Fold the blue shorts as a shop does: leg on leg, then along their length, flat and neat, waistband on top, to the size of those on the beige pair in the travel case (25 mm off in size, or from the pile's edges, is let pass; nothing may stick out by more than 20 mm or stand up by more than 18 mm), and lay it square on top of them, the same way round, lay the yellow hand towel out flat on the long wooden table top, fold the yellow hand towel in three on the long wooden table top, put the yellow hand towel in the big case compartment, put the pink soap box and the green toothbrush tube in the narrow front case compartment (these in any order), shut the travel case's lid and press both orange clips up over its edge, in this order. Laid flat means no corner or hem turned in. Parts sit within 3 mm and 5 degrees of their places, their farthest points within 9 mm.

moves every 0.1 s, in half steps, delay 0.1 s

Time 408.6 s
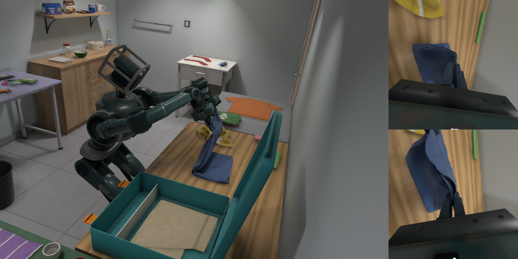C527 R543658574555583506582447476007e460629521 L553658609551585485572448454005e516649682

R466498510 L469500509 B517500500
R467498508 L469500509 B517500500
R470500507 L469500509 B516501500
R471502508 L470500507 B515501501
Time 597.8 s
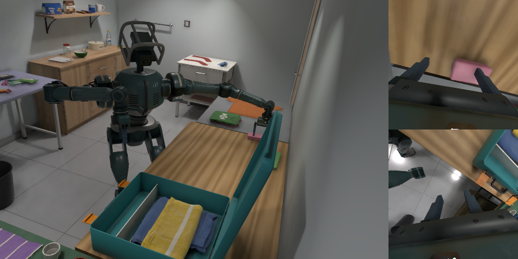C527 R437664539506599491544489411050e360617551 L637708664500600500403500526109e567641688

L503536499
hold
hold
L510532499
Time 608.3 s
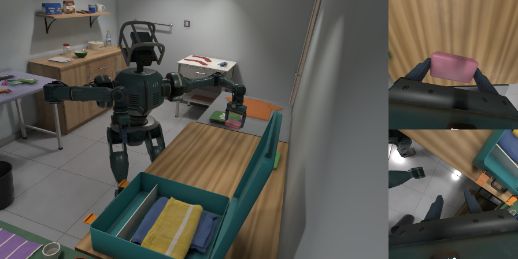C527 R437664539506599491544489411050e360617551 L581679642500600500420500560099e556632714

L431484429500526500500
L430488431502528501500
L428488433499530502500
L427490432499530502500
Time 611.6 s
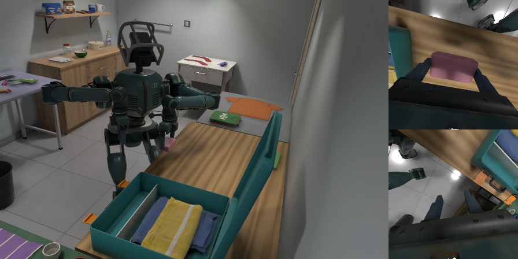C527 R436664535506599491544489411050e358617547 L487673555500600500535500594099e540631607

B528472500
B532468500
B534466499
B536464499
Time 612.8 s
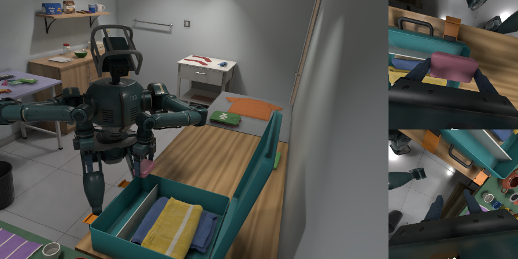C527 R416664480506599491544489411050e339617493 L468674500500600500535500594099e520631552

B517483500
B512488500
B506494500
hold
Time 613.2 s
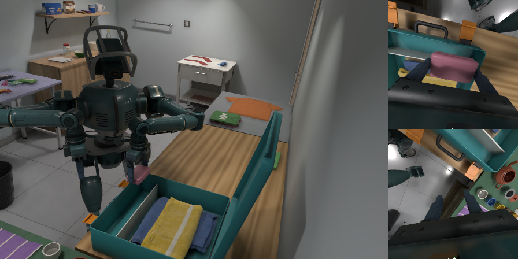C527 R413664470506599491544489411050e335617483 L464674489500600500535500594099e517631542

hold
hold
hold
L500500500
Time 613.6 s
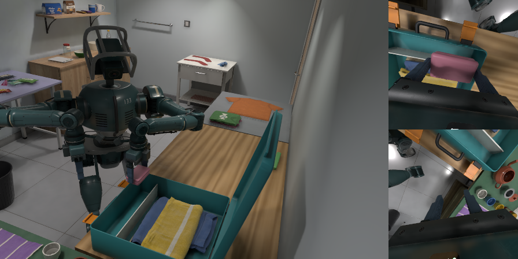C527 R413664470506599491544489411050e335617482 L464674489500600500535500594099e517631541

L502506501
L502516504
L503526507500498500500
L503532507
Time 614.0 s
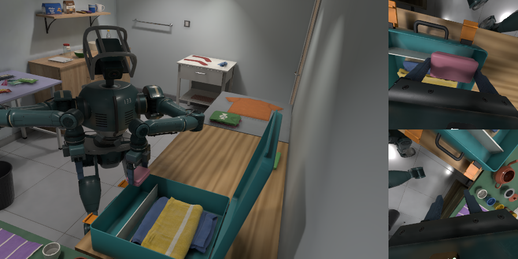C527 R413664469506599491544489411050e335617482 L464675489500600500535500594099e517632541

L502536504
L502536501
L500536500
L500536500
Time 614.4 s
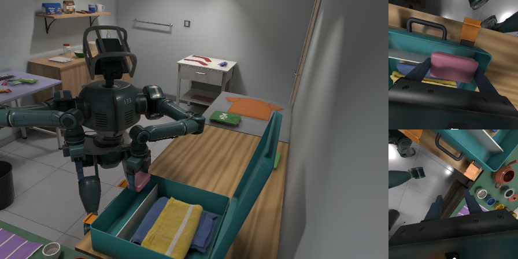C527 R413664469506599491544489411050e335617482 L465683490500600500534500594099e518636542

L501536503
L502536501
L500538500
L500536500
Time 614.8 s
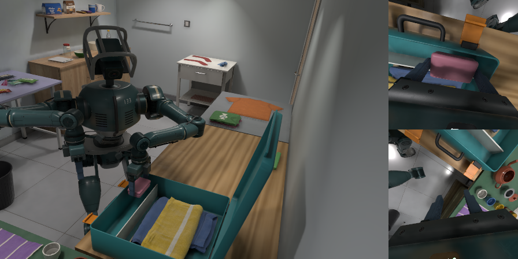C527 R413664469506599491544489411050e335617482 L465691490500600500534500594099e519640543

L500536500
L500536500
L500536500
L499538502
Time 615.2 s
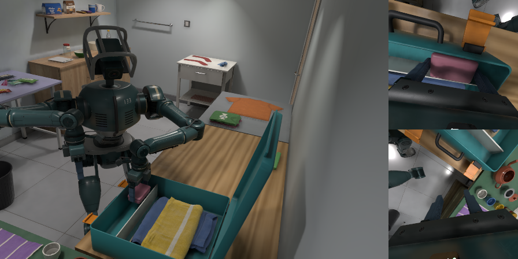C527 R413664469506599491544489411050e335617482 L465699490500600500534500594099e518644543

L500536500
L500536500
L500528500
L500520500
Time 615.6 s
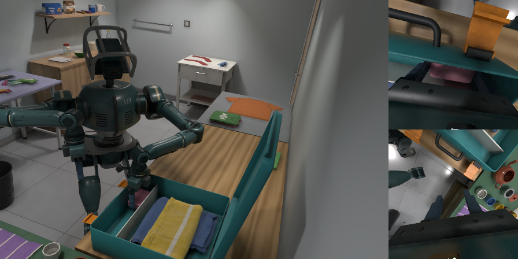C527 R413664469506599491544489411050e335617482 L465707490500600500534500594099e518648543

L499510502
L499504502
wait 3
L500502500
L500504500
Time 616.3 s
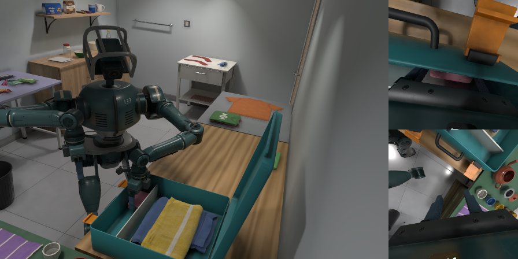C527 R413664469506599491544489411050e335617482 L465709491500600500534500594099e518649543

L500506500
L500508500
L500508500
L500508500
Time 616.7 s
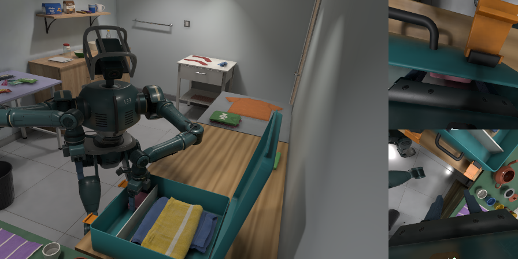C527 R413664469506599491544489411050e335617482 L465710491500600500534500594099e518650543

L500508500
L500500500
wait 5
L500500500500500500511
hold
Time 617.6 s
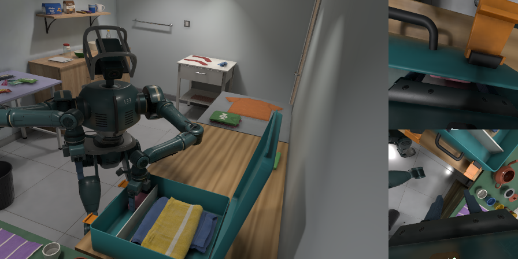C527 R413664469506599491544489411050e335617482 L465711490500600500534500594099e518650543

hold
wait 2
L500496500
L500492500
L500482500
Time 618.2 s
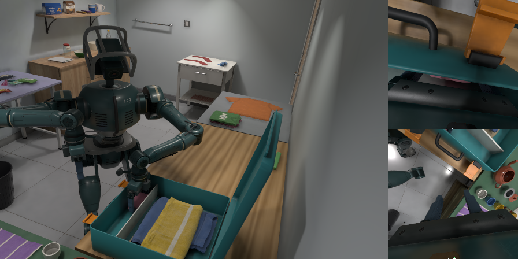C527 R413664469506599491544489411050e335617482 L465711490500600500534500594110e518650543

L500474500
L500464500
L500460500
L500452500
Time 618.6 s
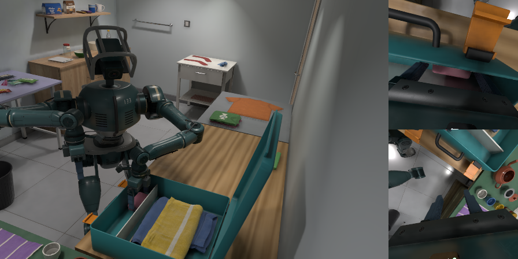C527 R413664469506599491544489411050e335617482 L465705491500600500534500594110e518647543

L502446501
L502436501
L500428500
L501418498
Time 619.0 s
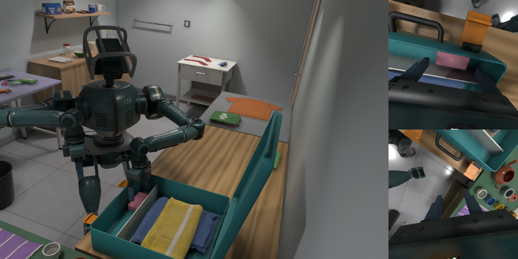C527 R413664469506599491544489411050e335617482 L465694491500600500534500594110e519642543

L500414500
L500424500
L500444500
L501470498
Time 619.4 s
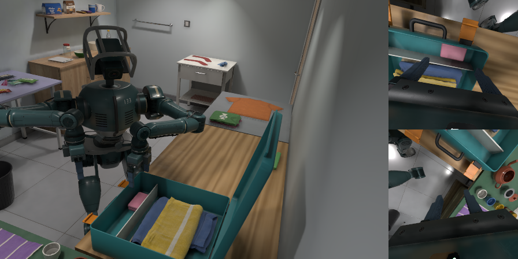C527 R413664469506599491544489411050e335617482 L465677491500600500534500594110e518633542

hold
L500500500
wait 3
L500500500 B499501500
B496505500
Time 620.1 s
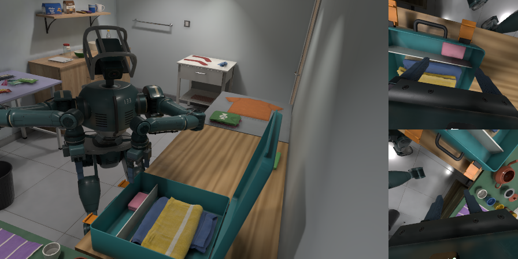C527 R413664469506599491544489411050e335617482 L465673491500600500534500594110e518632542

B492510500
B487515500
B482520499
B478525499
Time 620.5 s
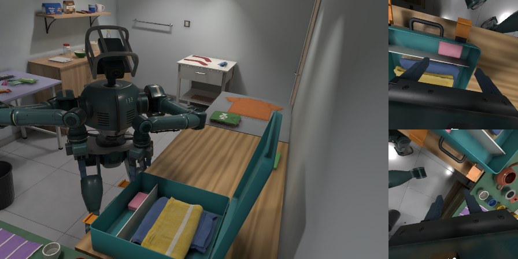C527 R414664473506599491544489411050e337617486 L467673495500600500534500594110e520632546

B475529499
B473532500
B470534499
B468536499
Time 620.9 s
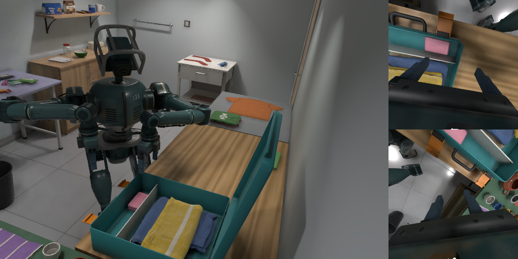C527 R420664488506599491544489411050e343617500 L473673509500600500535500594110e526632560

B467538499
B467539499
B467538499
B468537499
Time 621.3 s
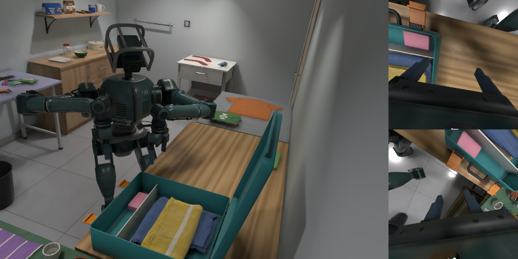C527 R428664507506599491543489410050e351617520 L481673528500600500535500594110e534632579

B469535500
B471533500
B474530499
B477527499
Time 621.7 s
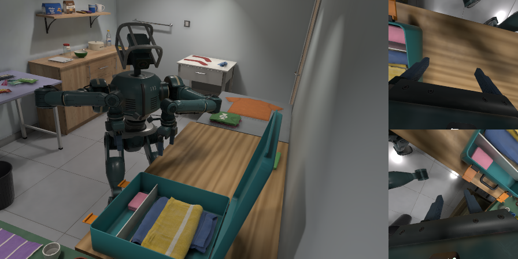C527 R436664525506599491543489410050e359617538 L489673546500600500535500594110e542632597

B481522499
B485518500
B489512500
B493507500
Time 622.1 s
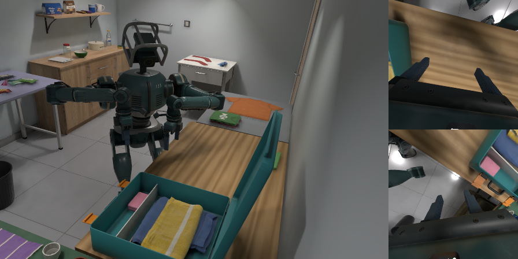C527 R441664536506599491543489410050e364617550 L493673556500600500535500594110e547632608

hold
hold
hold
hold
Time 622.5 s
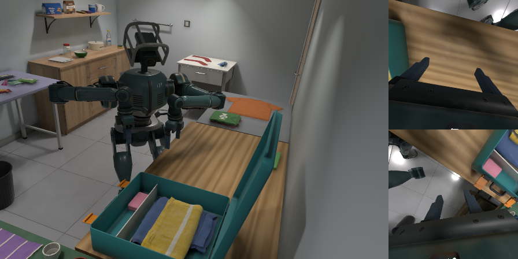C527 R442664539506599491543489410050e365617552 L494673560500600500535500594110e548632611

hold
L521500508500492500500
L544500515497484501496
L575500527496474500500
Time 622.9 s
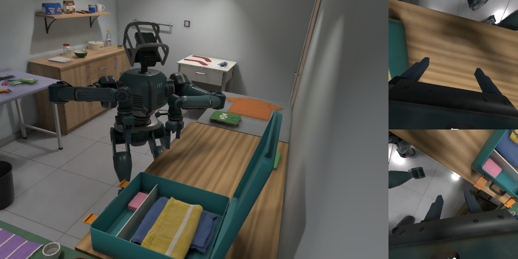C527 R442664539506599491543489410050e365617552 L496673560500600500534500594110e549632611

L592502533496468500500
L601502538496466500500
L603502539496464500496
L604502538496464500500
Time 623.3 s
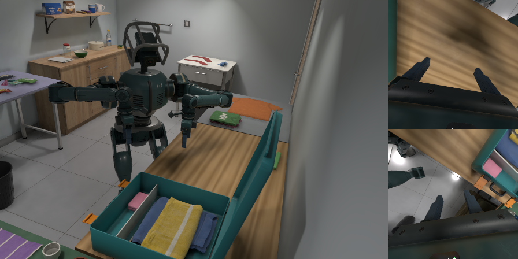C527 R442664539506599491543489410050e365617552 L514674566500600497513503599106e561633625

L602502536496464500496
L601504538496464500500
L601504538496464500496
L602504536496464500500
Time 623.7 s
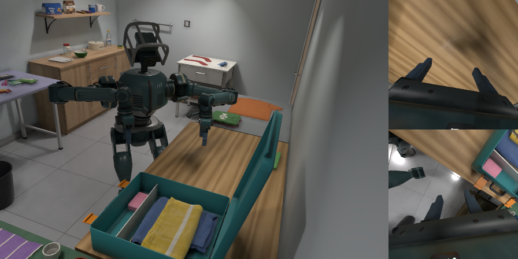C527 R442664539506599491543489410050e365617552 L535674574502600493487507599098e570635642

L602504536494466499496
L603506539495468497500
L604508540495470497496
L604510540494472494500e504496570
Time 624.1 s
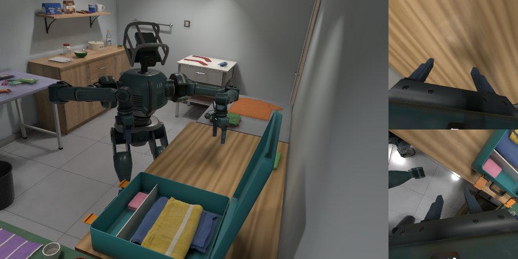C527 R442664539506599491543489410050e365617552 L556675582504599490463511592090e575636658

L606514541494474494496
L608516542494474494500
L608522545494474494496
L607522544494474494500
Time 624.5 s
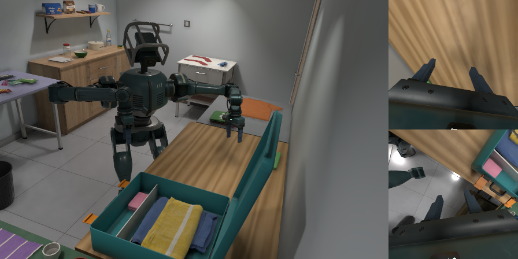C527 R442664539506599491543489410050e365617552 L578678591510599487446516582082e575636672

L605524543494472494496
L603526542494472494500
L602528541494474494496
L599528537494474494500
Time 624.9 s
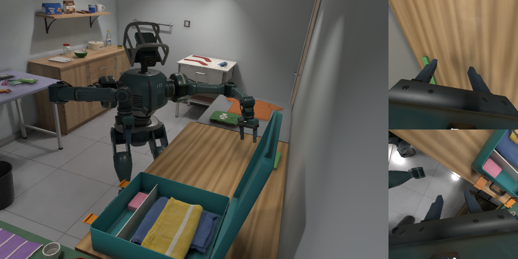C527 R442664539506599491543489410050e365617552 L600683600516598485431522569074e575638681

L596530535494474494496
L591530532494474494500
L587528530494474494496
L581528524495480492500
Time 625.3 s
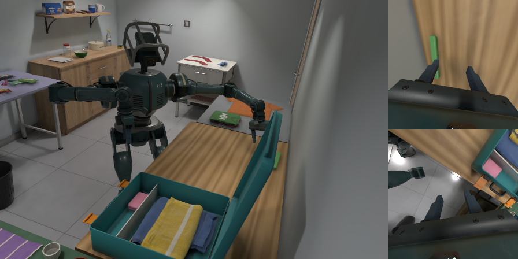C527 R442664539506599491543489410050e365617552 L621689608522596485421527554066e574639683

L578532522497486493496
L573534519497488493500
L567534517499488495496
L552528511498492496500
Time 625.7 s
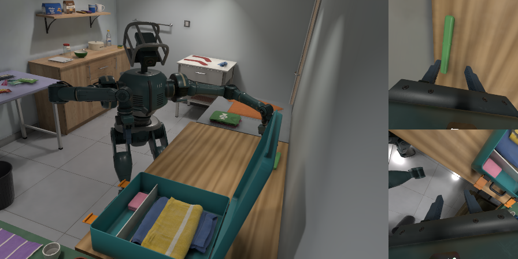C527 R442664539506599491543489410050e365617552 L637696612528595485416532543058e575641679

L537520509498494496496e502500482
L520510505
L506502501499498497496
hold
